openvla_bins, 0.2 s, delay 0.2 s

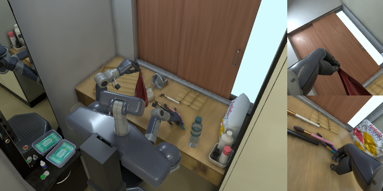R 208 190 1792, 14 65 75, 88 -43 21, 14, tips 15 32 124, 21 61 125, 4 61 125, -12 62 122, -28 64 110. L -32 -158 1533, 70 5 71, -45 80 39, 0, tips 14 -41 125, 25 -48 125, 4 -48 125, -12 -47 121, -28 -49 110. Base. Camera 2235, -1 -70 -72

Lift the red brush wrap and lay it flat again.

134 125 131 128 124 124 37 128 128 128 128 128 128 128 128 128 128 128 128 128 128 128 128 128 128 128 128 128 0 128 128 128 128 128 128 128 128 128 128 128 128 128 128 128 128 128 128
